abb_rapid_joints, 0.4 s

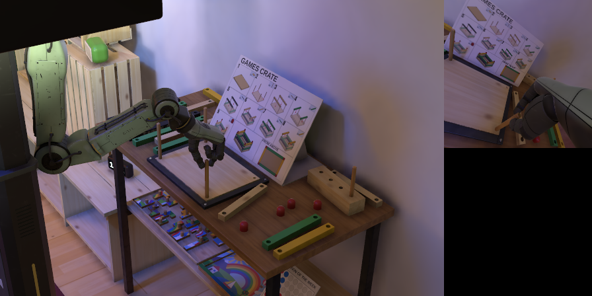R joints 30 -12 131 8 -82 -12, 440 -151 142, 1 -1 -100, 96 -27 1, 2, tips 20 40 148, 22 70 150, 8 54 84, -13 50 74. Torso joints 745. Base. Camera -604 -1616 1289, 51 68 -52, 80 -60 0
MoveAbsJ [29.5,-11.9,130.9,7.9,-82.3,-12.2], vmax, fine, tool0;
g_MoveTo 2.4;
Set_thumb [19.9,40.5,148.2];
Set_index [21.9,69.6,150.0];
Set_middle [8.3,54.3,84.4];
Set_ring [-13.5,50.0,74.2];
Set_torso [744.9];
Set_base [0.0,0.0,0.0];

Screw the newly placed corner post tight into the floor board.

MoveAbsJ [29.5,-11.8,130.9,7.9,-82.3,-12.1], vmax, fine, tool0;
g_MoveTo 0.6;
Set_thumb [8.0,43.2,148.1];
Set_index [33.1,67.7,149.8];
Set_middle [8.3,54.2,83.6];
Set_ring [-13.5,49.4,73.9];
Set_base [-0.1,0.0,0.0];
